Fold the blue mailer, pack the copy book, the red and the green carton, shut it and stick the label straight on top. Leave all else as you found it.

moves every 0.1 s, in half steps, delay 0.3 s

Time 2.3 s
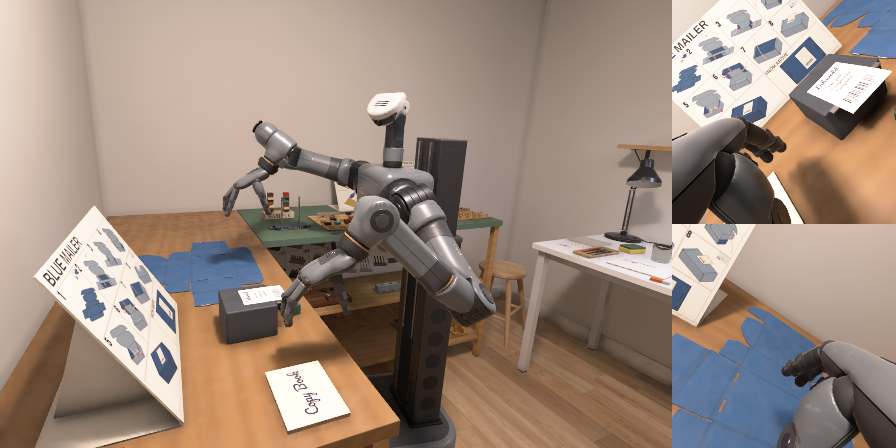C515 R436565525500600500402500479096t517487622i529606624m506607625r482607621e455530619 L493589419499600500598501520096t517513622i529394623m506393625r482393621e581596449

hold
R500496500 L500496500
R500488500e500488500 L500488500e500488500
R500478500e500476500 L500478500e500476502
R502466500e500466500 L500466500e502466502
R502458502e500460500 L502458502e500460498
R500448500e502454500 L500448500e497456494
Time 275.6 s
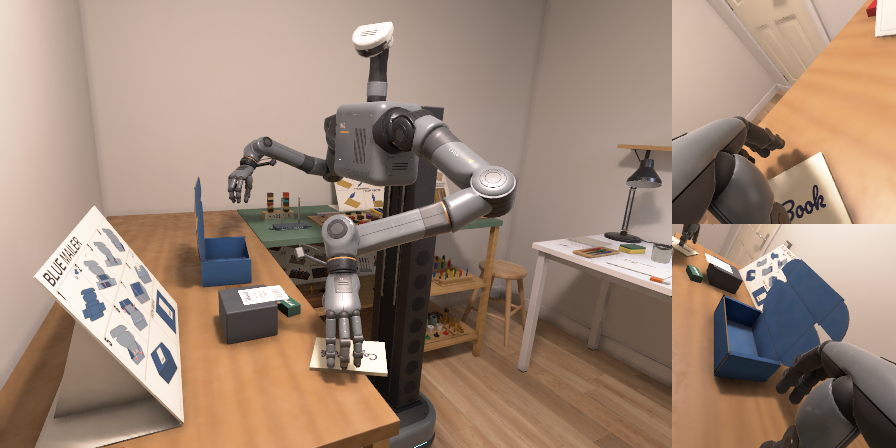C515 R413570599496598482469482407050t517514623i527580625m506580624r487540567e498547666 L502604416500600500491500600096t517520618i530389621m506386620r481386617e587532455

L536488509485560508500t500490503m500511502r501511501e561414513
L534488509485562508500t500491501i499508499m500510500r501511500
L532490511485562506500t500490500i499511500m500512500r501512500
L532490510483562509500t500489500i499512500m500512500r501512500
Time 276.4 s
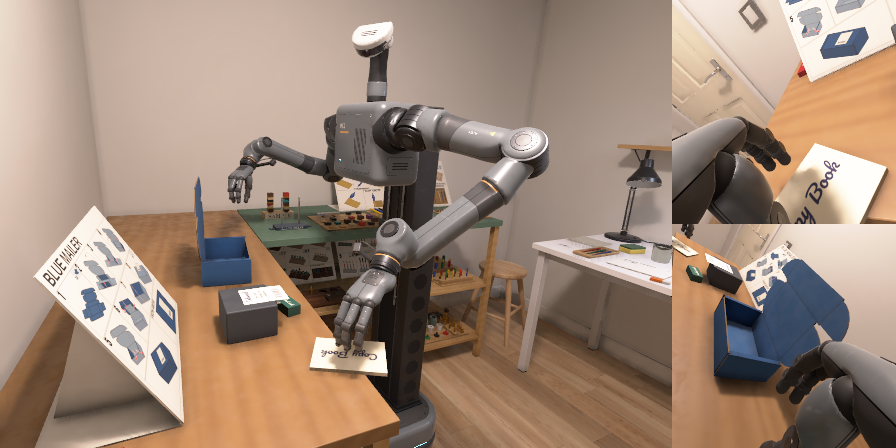C515 R412570599496598482469482407050t517514623i527580625m506580624r487540567e498547666 L512600418486598485556520580069t517498624i527415625m506409625r484411621e606510463

L546508497490556526500t500497500m500504500r500503500
L542510496492556527500t500497500
L537510493492556529500i500502500
L537516491492554531500t500492498i500505499m500503499r500501500
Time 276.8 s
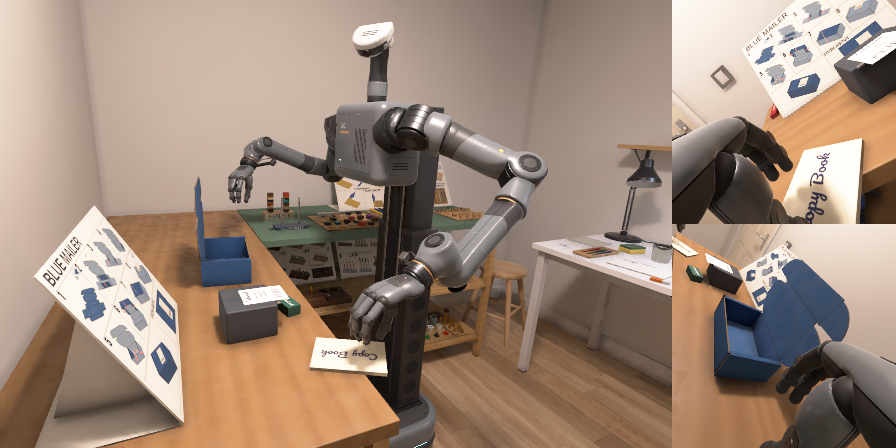C515 R413570599496598482469482407050t517514623i527580625m506580624r487540567e498547666 L520599418468594485581535547046t517485624i526423625m506422625r485421621e616528487

L537528491493550533500t500499500i500499500m500501500
L531542493494536531500i500498500m500499500
L521554495498516527500m500499501
L512548498501504518500m500499500
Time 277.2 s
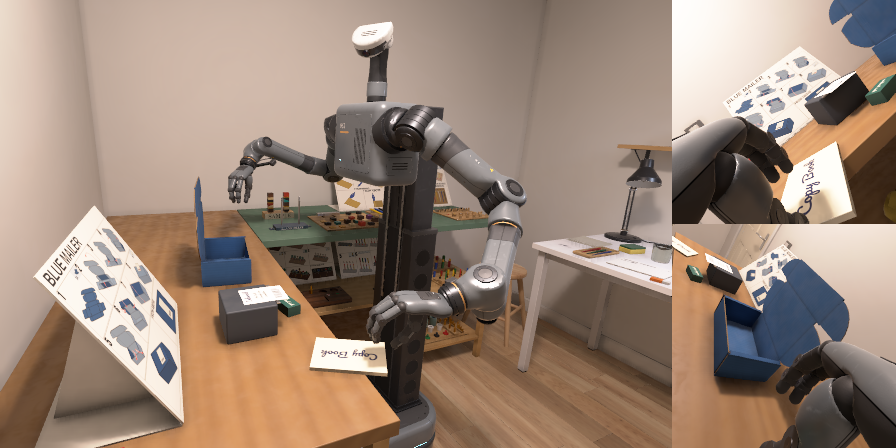C515 R413570599496598482469482407050t517514623i527580625m506580624r487540567e498547666 L528601418445584497583555509040t517482624i526426625m506424624r485423621e609542490

L502524500501500508500
hold
hold
hold
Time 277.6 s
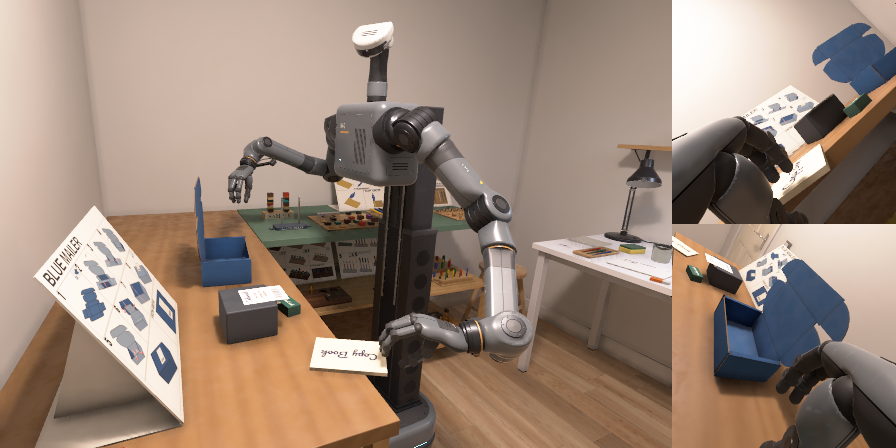C515 R413570599496598482469482407050t517514623i527580625m506580624r487540567e498547666 L533610418430571505571570494042t517482624i526424625m506424625r485424621e597550483

L488502500
L474504502
L466504503
L466502501
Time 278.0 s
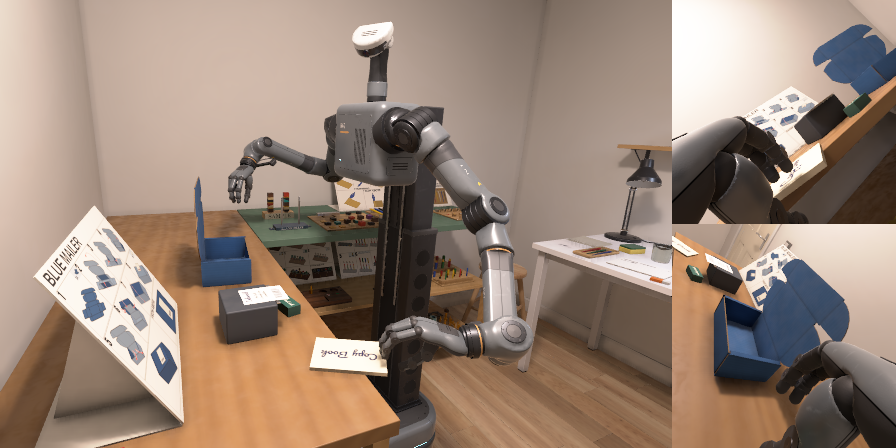C515 R413570599496598482469482407050t517514623i527580625m506580624r487540567e498547666 L533611418429571505570571495042t517482624i526424625m506424624r485424621e596551482

L468502501
L470504502
L482502503
hold
